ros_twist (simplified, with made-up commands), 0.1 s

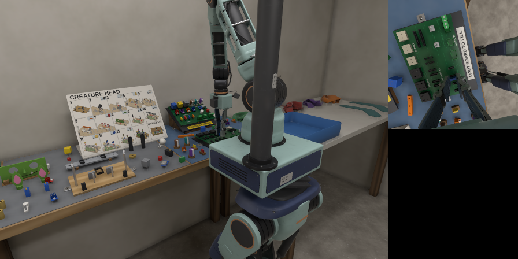R 370 -116 64, 0 0 -100, -100 1 0, 18. Base. Camera -444 580 448, 79 -53 -33, -56 -82 -3

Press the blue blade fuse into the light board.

twist: {linear: {x: -0.004, y: 0.005, z: -0.023}, angular: {x: -0.01, y: -0.05, z: -0.03}}
gripper: {position: 0.000}
cmd_vel: {linear: {x: 0.000, y: 0.000}, angular: {z: 0.00}}
